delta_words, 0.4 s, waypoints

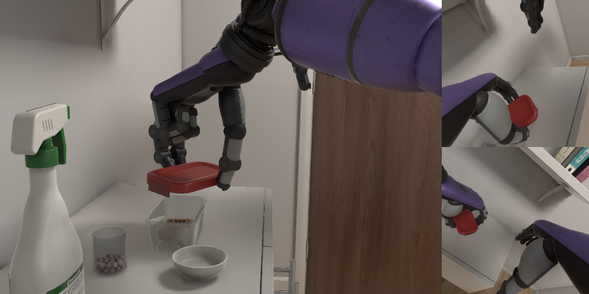R 99 33 1112, 0 100 0, -99 0 11, 168, tips 26 -18 216, 37 182 218, 7 183 219, -22 184 213, -49 181 180. L -42 191 853, -8 100 5, 79 9 -61, 92, tips 27 -22 218, 42 -140 219, 11 -140 219, -17 -75 98, -39 -74 89. Camera 312, 0 17 99, 100 -1 0

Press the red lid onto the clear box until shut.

R right 0 tipaway 0 L left 21 down 3 near 29 tipaway 1 ccw 25 tipleft 2 close 15t501473497i499514498m500514497r500500500l501501500
